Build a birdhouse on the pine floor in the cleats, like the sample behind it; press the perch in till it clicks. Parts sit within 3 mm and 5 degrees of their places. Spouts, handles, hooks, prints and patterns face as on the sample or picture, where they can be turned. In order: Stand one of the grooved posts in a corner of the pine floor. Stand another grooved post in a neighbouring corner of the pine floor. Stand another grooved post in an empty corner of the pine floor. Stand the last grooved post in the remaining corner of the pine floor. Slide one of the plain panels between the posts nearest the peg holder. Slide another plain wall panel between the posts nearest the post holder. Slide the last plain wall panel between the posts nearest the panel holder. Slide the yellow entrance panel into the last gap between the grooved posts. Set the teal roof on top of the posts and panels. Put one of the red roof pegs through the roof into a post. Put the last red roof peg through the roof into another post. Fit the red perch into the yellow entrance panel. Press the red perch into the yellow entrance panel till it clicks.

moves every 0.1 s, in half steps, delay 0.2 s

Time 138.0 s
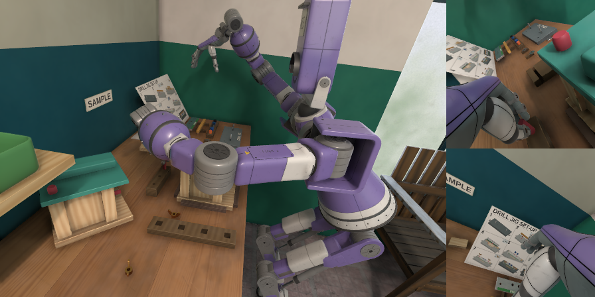C527 R484537521500600500408500539096t515488623i521606624m504606625r487607622e553538543 L457610435500600500487500401007t515464625i524443626m507442626r490460566e502567360

Lt501488496i498504498m499504497r500500497
Lt501485495i498504498m499506497
Lt502487496r500500497
R500494500 L500494500501500502500i499506497r500500497e499506503
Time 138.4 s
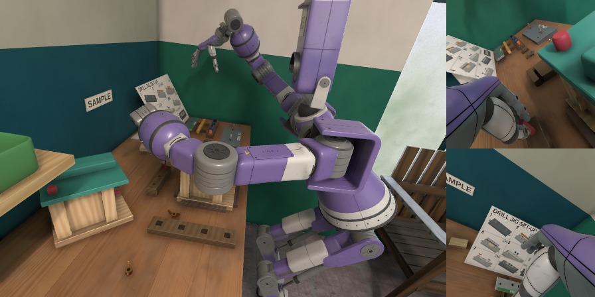C527 R483537521500600500408500539096t515488623i521606624m504606625r487607622e553538543 L457610435500600500487500401005t515463624i524445626m506443625r490460564e502567360

R502482499e497490497 L500482500r500500497e502510506
R502468499e494480496 L500470500t501488496i499506498r500500497e504504509
R502458499e496468495 L500460500e505492513
R500450500e498458494 L500450500t501492497i499504499m500504498r500499497e506482515
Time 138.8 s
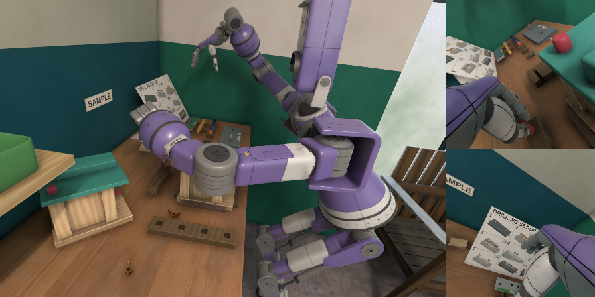C527 R484535520500600500408500539096t515488623i521606624m504606625r487607622e552536542 L457607435499600500487500401004t515463624i524445625m506443625r490460561e502568361

R500442500501500502500e499452492 L500440500498500501500e504474516
R500446500e499454492 L500446500e503472514
R503454501e500460496 L500456500r500499499e504474511
R503460501e501462497 L498460501e506472509
